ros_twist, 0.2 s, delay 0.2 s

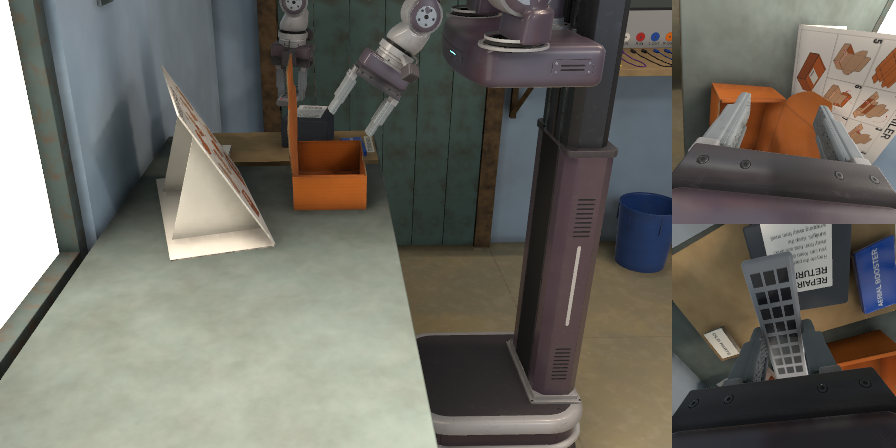R 500 -188 155, 6 -2 -100, -98 17 -6, 41. L 362 226 212, 55 7 -83, 82 12 56, 75. Base. Camera 403 1476 574, -1 -91 -42, -100 1 -1

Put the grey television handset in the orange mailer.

right_twist: {linear: {x: -0.152, y: 0.118, z: -0.020}, angular: {x: 0.00, y: -0.09, z: 0.05}}
right_gripper: {position: 0.037}
left_twist: {linear: {x: 0.000, y: 0.000, z: 0.000}, angular: {x: 0.00, y: 0.00, z: 0.00}}
left_gripper: {position: 0.075}
cmd_vel: {linear: {x: 0.000, y: 0.000}, angular: {z: 0.00}}
